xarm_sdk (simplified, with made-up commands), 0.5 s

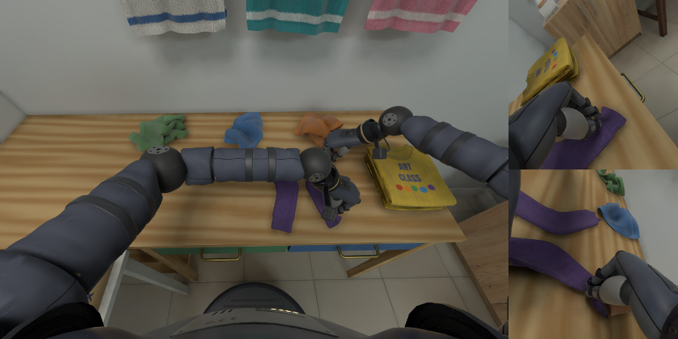R 554 -251 807, 0 0 -100, 39 92 0, 0, tips 14 43 125, 22 50 126, 3 48 126, -12 47 121, -28 49 110. L 376 -231 807, 0 0 -100, -1 100 0, 0, tips 15 -40 125, 21 -53 126, 2 -47 125, -12 -47 121, -28 -49 109. Base. Head 0 54. Camera 123 0 1356, 58 0 -81, 0 -100 0
right.set_servo_cartesian([553.7, -251.4, 807.4, 179.9, -0.1, 156.9])
right.set_gripper_position(0)
right.move_thumb(13.6, 42.6, 125.4)
right.move_index(21.5, 50.1, 125.6)
right.move_middle(2.6, 48.2, 125.5)
right.move_ring(-12.3, 46.6, 121.2)
right.move_little(-27.9, 48.8, 109.6)
left.set_servo_cartesian([375.8, -230.5, 806.8, 179.9, -0.3, -179.3])
left.set_gripper_position(0)
left.move_thumb(15.0, -39.8, 124.7)
left.move_index(20.8, -52.7, 126.3)
left.move_middle(2.4, -47.0, 124.6)
left.move_ring(-12.1, -47.2, 121.1)
left.move_little(-27.6, -48.9, 109.3)
base.move(0.0, 0.0, 0.0)
head.move(0.1, 54.4)

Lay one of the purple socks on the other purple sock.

right.set_servo_cartesian([547.3, -230.2, 833.4, 188.3, -0.1, 165.8])
right.move_thumb(18.4, 76.0, 109.0)
right.move_index(18.8, 31.4, 116.6)
right.move_middle(4.8, 38.3, 120.5)
right.move_ring(-12.3, 46.5, 121.2)
right.move_little(-27.9, 48.7, 109.6)
left.set_servo_cartesian([370.1, -220.9, 832.8, 187.2, -0.5, -178.6])
left.move_thumb(19.2, -71.4, 109.3)
left.move_index(18.7, -32.2, 116.9)
left.move_middle(4.6, -39.9, 120.5)
left.move_ring(-12.1, -48.2, 121.1)
left.move_little(-27.5, -48.9, 109.3)
